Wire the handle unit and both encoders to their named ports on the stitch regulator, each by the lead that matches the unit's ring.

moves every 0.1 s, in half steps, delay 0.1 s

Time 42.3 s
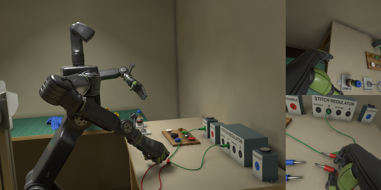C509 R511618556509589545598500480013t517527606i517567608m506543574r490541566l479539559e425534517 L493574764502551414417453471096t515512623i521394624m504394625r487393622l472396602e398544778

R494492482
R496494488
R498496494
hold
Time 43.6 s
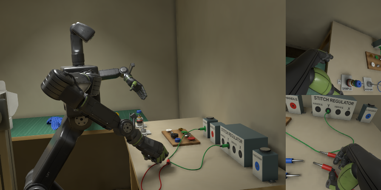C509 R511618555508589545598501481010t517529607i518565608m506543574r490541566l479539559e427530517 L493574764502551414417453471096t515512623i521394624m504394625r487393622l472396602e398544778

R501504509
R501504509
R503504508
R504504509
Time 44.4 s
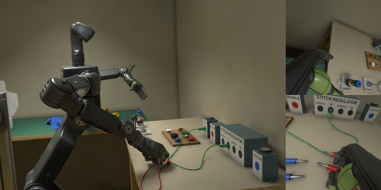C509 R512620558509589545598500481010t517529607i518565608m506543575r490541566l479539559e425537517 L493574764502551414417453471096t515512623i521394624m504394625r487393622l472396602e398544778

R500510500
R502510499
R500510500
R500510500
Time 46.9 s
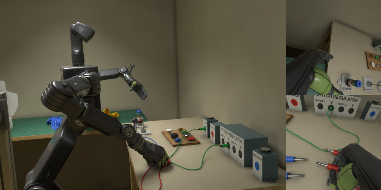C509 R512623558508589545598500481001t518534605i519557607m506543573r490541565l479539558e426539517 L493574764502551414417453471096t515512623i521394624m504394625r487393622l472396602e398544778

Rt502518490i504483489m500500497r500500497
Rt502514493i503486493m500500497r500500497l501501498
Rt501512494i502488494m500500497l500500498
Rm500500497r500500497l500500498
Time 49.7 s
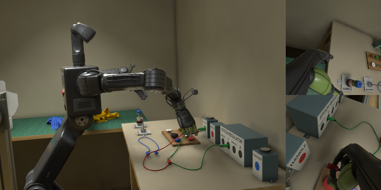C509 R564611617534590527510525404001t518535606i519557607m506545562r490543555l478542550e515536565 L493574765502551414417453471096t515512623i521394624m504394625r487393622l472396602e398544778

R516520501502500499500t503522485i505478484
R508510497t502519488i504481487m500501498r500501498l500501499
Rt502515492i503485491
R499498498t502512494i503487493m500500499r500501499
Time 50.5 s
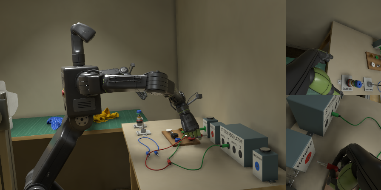C509 R567615617534590527509525404002t518534606i518557608m506545562r490544555l477542550e516538567 L493574765502551414417453471096t515512623i521394624m504394625r487393622l472396602e398544778

R498498497
hold
Rm500500501l501500501
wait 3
R503498498
R508496497
R509496499
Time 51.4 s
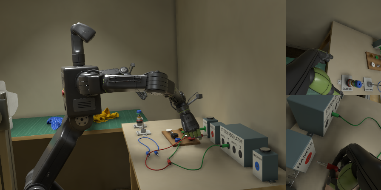C509 R568615617534590527509525404002t518534606i518557608m506545563r490544555l478542550e516538567 L493574765502551414417453471096t515512623i521394624m504394625r487393622l472396602e398544778

R509496499502498499500
R509496499
R509496496500498500500
R509496496
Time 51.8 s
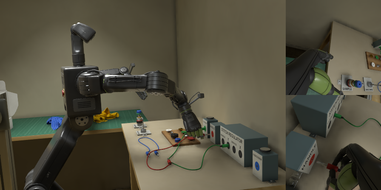C509 R570614617534590528510526404002t518534606i518557608m506545563r490544555l478542550e516538568 L493574765502551414417453471096t515512623i521394624m504394625r487393622l472396602e398544778

R510498497
R509498499
R507498500
R507498500
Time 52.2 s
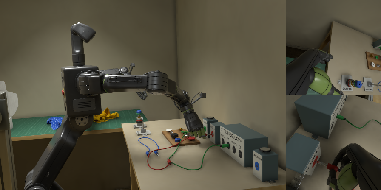C509 R573614618534590528510526404002t518534606i518557608m506545563r490544555l478542550e516538569 L493574765502551414417453471096t515512623i521394624m504394625r487393622l472396602e398544778

R506498498
R508498497
R509498499
hold
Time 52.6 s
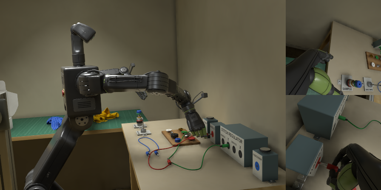C509 R575614618534590528511526404002t518534606i518557608m506545563r490544555l478542550e517538570 L493574765502551414417453471096t515512623i521394624m504394625r487393622l472396602e398544778

hold
hold
R503498498
R507496500
R510496500
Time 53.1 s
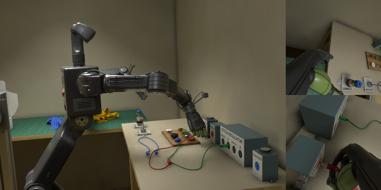C509 R575614618534590528510526404002t518534606i519557608m506545563r490544555l478542550e517538570 L493574765502551414417453471096t515512623i521394624m504394625r487393622l472396602e398544778

R510496500
R512498499t501516491i503485490r500499500
R513498498t502519489i504482488
R513496501t503521487i505480485
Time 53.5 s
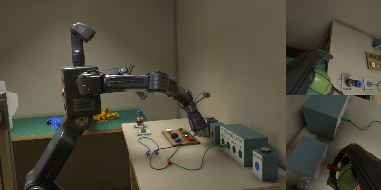C509 R577614618534590528510526404001t517534606i519557608m506545563r490543556l478542550e517539571 L493574765502551414417453471096t515512623i521394624m504394625r487393622l472396602e398544778

R513496501t504523485i505478483
R516496501t505526482i506476480
R518496502t505527481
R520494500i506475480
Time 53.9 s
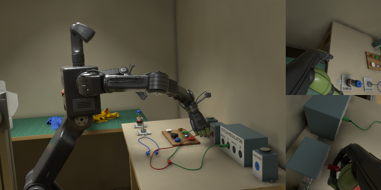C509 R578614618534590527510526404001t516535605i519557607m506545563r490543556l478542550e517539572 L493574765502551414417453471096t515512623i521394624m504394625r487393622l472396602e398545778

R522494499t505526482
R522494499
R519494499
R510496497
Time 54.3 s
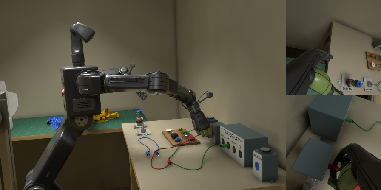C509 R581614619534590527510526404000t516535605i519557607m506545563r490543556l478542550e518540574 L493574765502551414417453471096t515512623i521394624m504394625r487393622l472396602e398545778

R505496496
R505496496502498499500
hold
hold
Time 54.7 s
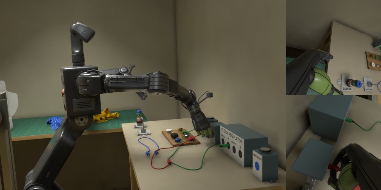C509 R581614619534590528510526404001t517535605i519557607m506545563r490543556l478542550e518539574 L493574765502551414417453471096t515512623i521394624m504394625r487393622l472396602e399545778

R499496496
R493496497
R493496497
R495496496
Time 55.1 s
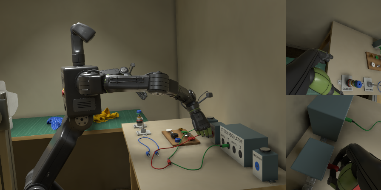C509 R580614619534590528511526404001t517535606i519557607m506545563r490543556l478542550e518539573 L493574765502551414417453471096t515512623i521394624m504394625r487393622l472396602e398545778

hold
hold
R498498497t503521487i504480485
Rt501508496i501492496
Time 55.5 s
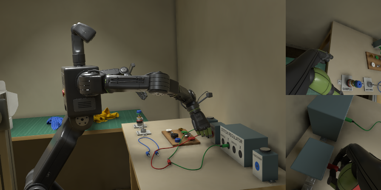C509 R580614619534590528511526404001t518535606i519557607m506545563r490543556l478542550e518539573 L493574765502551414417453471096t515512623i521394624m504394625r487393622l472396602e398544778

R499498498t500499500i500501500
Rt500497500i500503500
Rt500495500i500504499
R498498497t500491501i499508499m500499505r500498504l500498504
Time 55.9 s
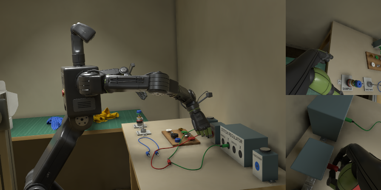C509 R580614619534590528511526404006t518532606i518560607m506545563r490543556l478542550e518539573 L493574765502551414417453471096t515512623i521394624m504394625r487393622l472396602e398544778

R492486496t500494500m500499506r500499504l500499503
R486470495t500498500i499504501m500500506r500498507l501498505
R473452490499494498500m500500506
R459440480497486500500m500500505r500500504l500500502
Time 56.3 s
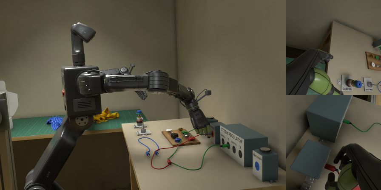C509 R577608618534590529513526404014t518526607i517567608m506544570r490540563l479539556e516536569 L493574765502551414417453471096t515512623i521394624m504394625r487393622l472396602e398544778

R440440462496470498500t500501500m500499504r500500502l500500502
R427450447494452495500r500500502e445468396
R415466430491436491500l500500502e421480380
R408480423490426490500r500500501l500500502
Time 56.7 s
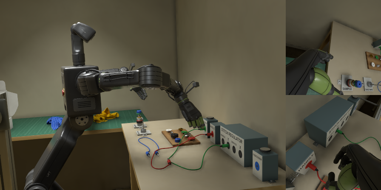C509 R562597607527590534545520413013t518527607i517567608m506543574r490541565l478539558e504529547 L493574765502551414417453471096t515512623i521394624m504394625r487393622l472396602e398544778

R405490423493424490500
R410488427495426489500r500500501
R415490430495428489500
R420490434496432488500
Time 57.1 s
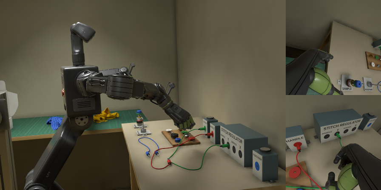C509 R542595591513590542586510451012t518527607i517567608m506543574r490541566l478539559e471538521 L493574764502551414417453471096t515512623i521394624m504394625r487393622l472396602e398544778

R426490438499438488500l501500500e332530458
R433492445500444490500e363498480
R444492449500450490500e394470493
R458492459501460492500e428462500 Le498494501
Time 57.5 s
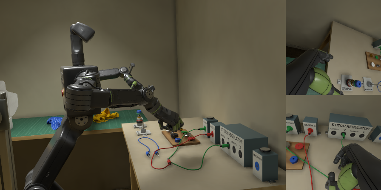C509 R527593579501589545600503491012t518527607i517567608m506543574r490541566l479539559e440539515 L493574764502551414417453471096t515512623i521394624m504394625r487393622l472396602e398544778

R472494471501472494500e455472503
R484496484500484497500e477490502
hold
hold
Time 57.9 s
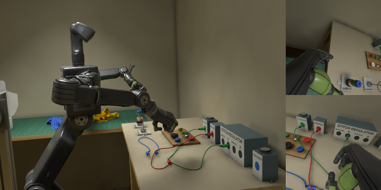C509 R523592575498589545600500505012t518527607i517567608m506543574r490541566l479539559e434535516 L493574764502551414417453471096t515512623i521394624m504394625r487393622l472396602e398543778

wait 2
R500500500
hold
R501500502
hold
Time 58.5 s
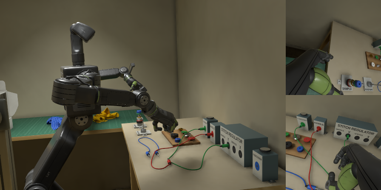C509 R523592575498589545600500505012t518527607i517567608m506543574r490541566l479539559e434536516 L493574764502551414417453471096t515512623i521394624m504394625r487393622l472396602e398543778

hold
hold
B498493500
B494480500
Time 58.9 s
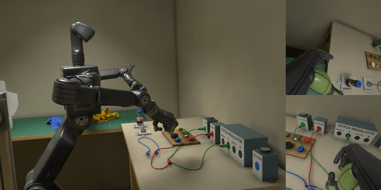C509 R523592576498589545600500505012t518527607i517567608m506543574r490541566l479539559e434536516 L493574764502551414417453471096t515512623i521394624m504394625r487393622l472396602e398543778

B489465500
B486456500
B486454500
B488460500
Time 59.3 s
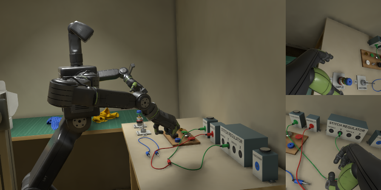C509 R523593555498589546600500505012t518527607i517567608m506543574r490541566l479539559e434536497 L493573744502551414417453470096t515512623i521394624m504394625r487393622l472396602e398543759

B491473500
B496489500
hold
R501496514
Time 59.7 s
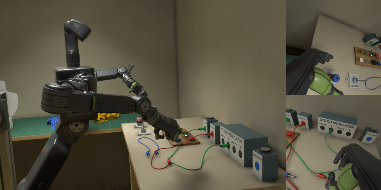C509 R523592548498589546600500505012t518527607i517567608m506543574r490541566l479539559e434536489 L493574737502551414417453470096t515512623i521394624m504394625r487393622l472396602e398543751

hold
hold
hold
hold
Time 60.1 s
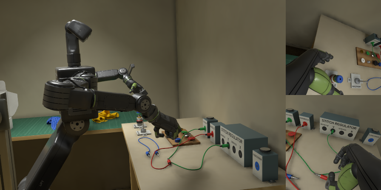C509 R523593549498589545600500505012t518527607i517567608m506543574r490541566l479539559e434536489 L493574738502551414417453471096t515512623i521394624m504394625r487393622l472396602e399543751

hold
hold
hold
R500508500
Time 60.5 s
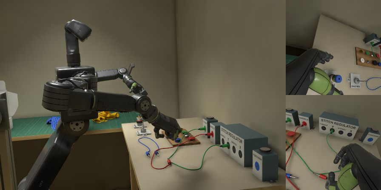C509 R523593549498589545600500505012t518527607i517567608m506543574r490541566l479539559e434536489 L493574738502551414417453471096t515512623i521394624m504394625r487393622l472396602e399543751

R500518500
R500534500500502500500
R498550501
R497562502500504500500
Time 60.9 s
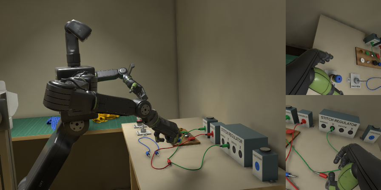C509 R523600549498589545600500504012t518527607i517567608m506543574r490541566l479539559e437535489 L493574738502551414417453471096t515512623i521394624m504394625r487393622l472396602e399543751

R498568504
R498564504500502500500e524518500 Le500498500
R498554501500504500500
R498538501
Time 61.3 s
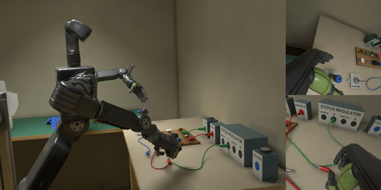C509 R522614550499589546600500501012t518527607i517567608m506543574r490541566l479539559e442538489 L493574738502551414417453471096t515512623i521394624m504394625r487393622l472396602e398543751

R497524500
hold
R500502500
hold
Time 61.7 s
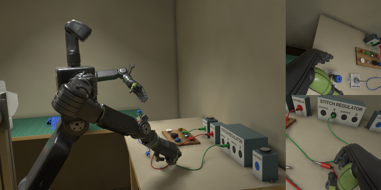C509 R522617550500589546600500501012t518527607i517567608m506543574r490541566l479539559e443540489 L493574738502551414417453471096t515512623i521394624m504394625r487393622l472396602e398543751

hold
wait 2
R499496498
hold
R499498498
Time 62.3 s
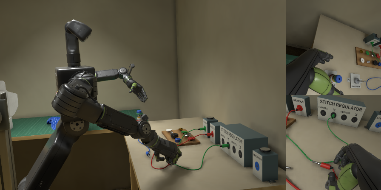C509 R522617550500589546600500501012t518527607i517567608m506543574r490541566l479539559e443540489 L493574738502551414417453471096t515512623i521394624m504394625r487393622l472396602e398543751

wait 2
R502502499t500502499i501497499
R504504502500498500500t500509497i501492497m500500498r500500498l500500499
R505506504t500504499i501496499m500501500r500500499l500499500
R505508504500498500500t500509497i501492497m500500498r500500498l500500498
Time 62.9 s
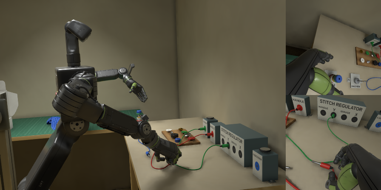C509 R523618550499589546600500502005t518532605i518562606m506543573r490541565l479539559e445540489 L493574738502551414417453471096t515512623i521394624m504394625r487393622l472396602e398543751

R505506504t500497502i500503502m500500501r500500501l500500501
R502506503500498500500i499504502
R501508502i499505502
R500510500
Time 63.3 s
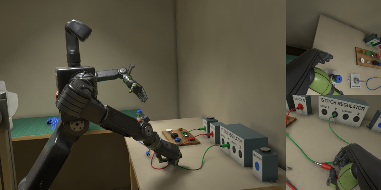C509 R524620551498589546600500503007t518531606i518563608m506543574r490540566l479539559e447540489 L493574738502551414417453471096t515512623i521394624m504394625r487393622l472396602e398543751

R500508500
R499508498
R499508498
R500510500
